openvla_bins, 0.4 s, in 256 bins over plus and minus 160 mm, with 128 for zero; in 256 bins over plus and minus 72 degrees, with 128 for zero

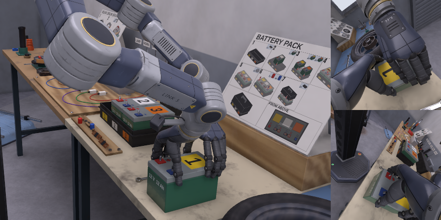R 5 146 953, -6 94 33, -49 -32 81, 96, tips 15 -7 125, 21 106 124, 4 103 125, -12 103 122, -28 97 106. L 79 135 1001, -21 95 23, -49 -31 82, 94, tips 15 4 125, 21 -106 123, 4 -105 125, -13 -105 121, -28 -100 105. Base. Camera 534, 6 -94 -32

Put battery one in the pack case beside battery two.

129 124 126 128 128 128 215 128 129 128 127 127 128 128 128 128 128 128 128 128 128 128 128 124 127 128 128 128 211 128 128 128 128 128 128 128 128 128 128 128 128 128 128 128 128 128 128
